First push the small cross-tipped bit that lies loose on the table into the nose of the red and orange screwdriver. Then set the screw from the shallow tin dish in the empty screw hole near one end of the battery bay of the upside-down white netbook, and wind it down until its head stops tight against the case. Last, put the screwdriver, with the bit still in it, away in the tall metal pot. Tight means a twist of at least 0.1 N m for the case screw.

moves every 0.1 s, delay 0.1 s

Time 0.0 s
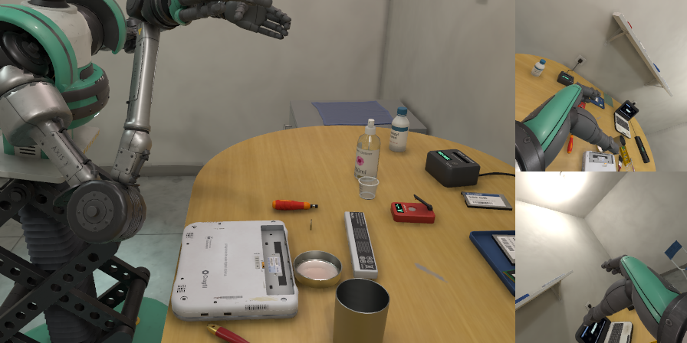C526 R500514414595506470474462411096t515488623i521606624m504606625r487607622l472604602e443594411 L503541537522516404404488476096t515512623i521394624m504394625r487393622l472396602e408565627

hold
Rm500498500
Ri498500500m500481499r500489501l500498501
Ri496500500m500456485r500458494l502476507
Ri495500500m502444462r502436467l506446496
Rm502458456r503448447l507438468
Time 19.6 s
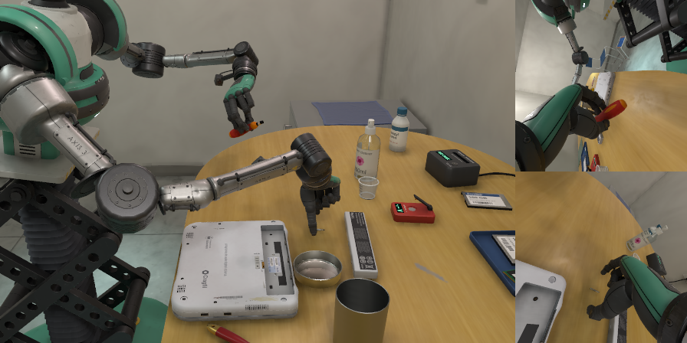C526 R533637474510599497520501598046t515505622i515590626m506544575r490540566l479539559e450591418 L493608543535583455553522582014t515468624i524438625m506440625r490457556l478458551e418582617

R508499499501491505500t501511488i501489483
R506499499501493504500t501512494i501491490
R504498499500495503500t501509498i501490497
R502499500t501512499i501489499
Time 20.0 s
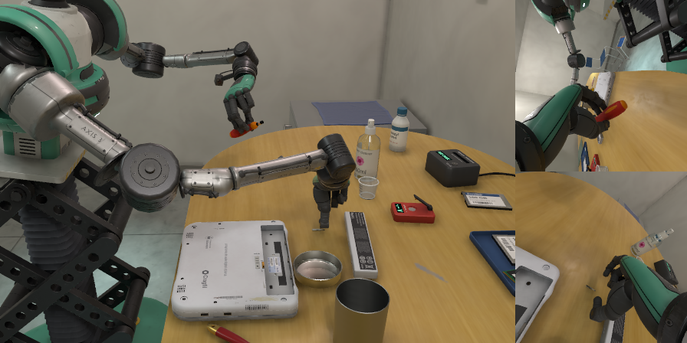C526 R536637473502600500507500600026t516519607i516577608m506544575r490540566l479539559e458586425 L493608543535583455553522582014t515469624i524439625m507440625r489457556l478458551e418582617

Rt501507500i501488500
Ri501495500
Rt501502500i501496500
Rt499497499
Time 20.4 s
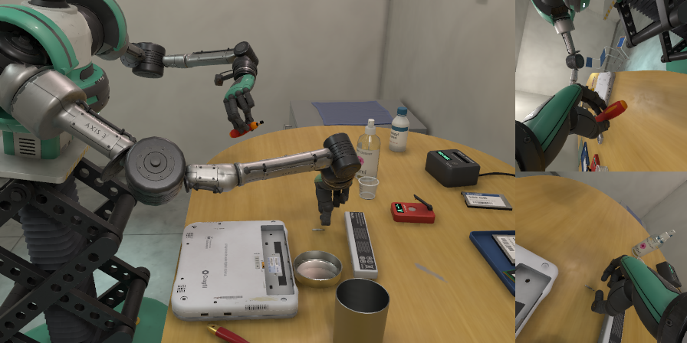C526 R536637474500600500505500600009t517530607i518564608m507544574r490540566l479539559e459584427 L493608543535583455553522582014t515469625i524439625m506440625r489457556l478458551e418582617

Rt500497499i501495499m500500497r500501498l500500498 Lt502483495
Rt500499499i501495499r500500497l500500497
Rt500503500i499500500m499500500r500500501l500500501
Rt500504501m500500502l500500502
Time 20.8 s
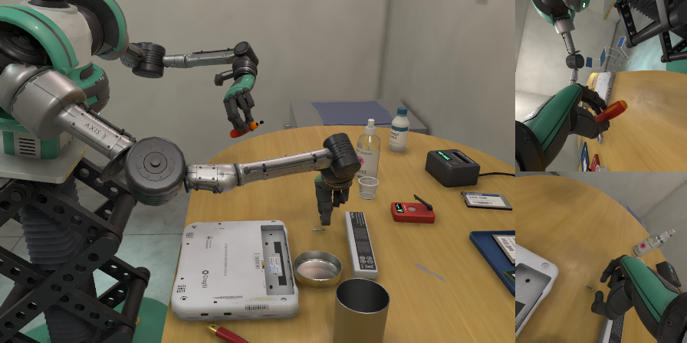C526 R536637473501600499505501600009t517528606i519561607m507544573r490540565l479539558e459584427 L493608543535583455553522582014t515469624i524439625m507440625r489457556l478458551e418582617

R500502500t500501500i499501500m500500502r500500502l500500502
R500506500t500502499i500497499m500500498r500500498l500500498
R500510500t500501500i500501500m500500501r499500500l500499500
R500511500m500500501l500500501
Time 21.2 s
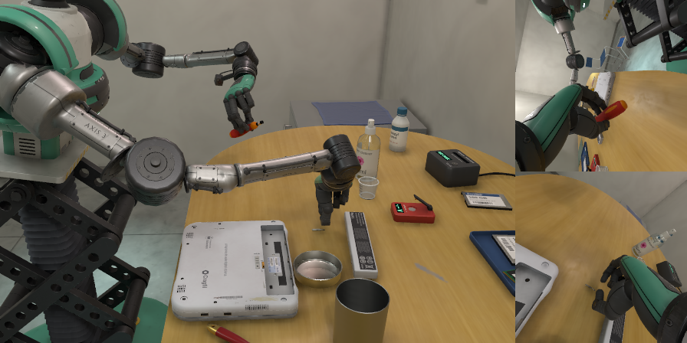C526 R536638473501600499505501600006t517531606i518561607m506544574r490540566l479539559e459585427 L493608543535583455553522582014t515469624i524439625m507440625r489457556l478458551e418582617

R500510500r500500501
R500507500
R500503500
hold
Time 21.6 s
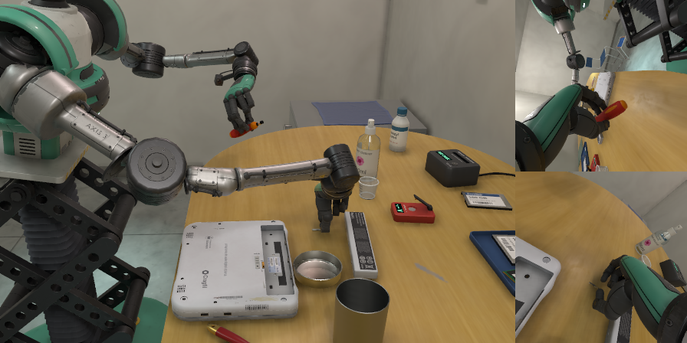C526 R536642473500600499505501600006t517532607i518562608m506543574r490540566l478539560e459585429 L493608543535583455553522582014t515469624i524439625m507440625r489457556l478458551e418582617

R499500500
hold
hold
R500500500
